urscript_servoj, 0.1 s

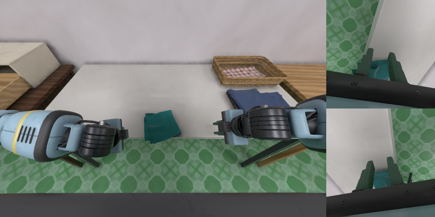R joints 132 60 -121 139 52 -62 -2, 434 -224 129, 46 12 -88, -89 -1 -47, 27. L joints 107 45 -103 138 40 -90 15, 427 176 99, 53 8 -85, 84 12 53, 30. Torso joints 404. Base. Head 0 50. Camera 191 -1 545, 64 0 -77, 0 -100 0
servoj([2.3031, 1.0464, -2.1204, 2.4254, 0.9082, -1.0863, -0.0432]) # right
rq_move(193) # right
servoj([1.8724, 0.7791, -1.7922, 2.4044, 0.6927, -1.5782, 0.2661]) # left
rq_move(185) # left
set_torso([0.404])
set_base([0.000, 0.000, 0.0000])
set_head([-0.0017, 0.8717])

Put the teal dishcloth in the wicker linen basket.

servoj([2.2020, 0.9273, -2.1057, 2.4771, 0.6755, -1.1972, 0.1481]) # right
rq_move(199) # right
servoj([1.8495, 0.8247, -1.8449, 2.4454, 0.5521, -1.5314, 0.2262]) # left
